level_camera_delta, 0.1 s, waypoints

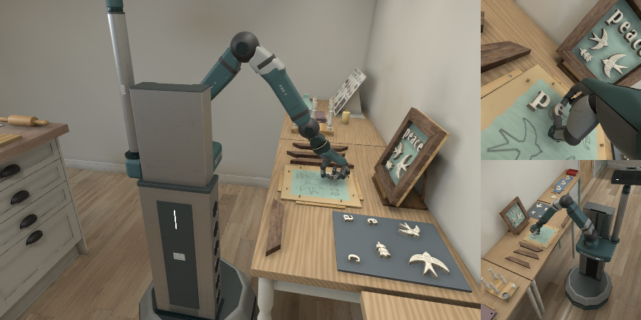R 361 555 1013, 0 100 0, 98 0 -19, 13, tips 17 28 106, 18 66 108, 6 45 62. Base. Camera 1432, 0 42 91, 100 -1 0

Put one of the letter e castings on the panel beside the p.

R502506500500500501487t501507497i501492496m500500501 B501500499
